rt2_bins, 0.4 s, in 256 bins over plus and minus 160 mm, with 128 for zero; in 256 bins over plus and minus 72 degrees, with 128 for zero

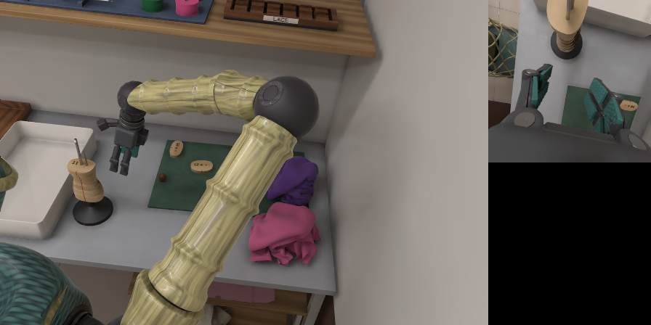R 645 2 223, 0 24 -97, 100 -1 0, 69. Base. Camera -204 -415 1058, 74 6 -67, 15 -99 8

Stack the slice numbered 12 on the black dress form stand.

0 186 70 94 109 128 136 98 128 128 128
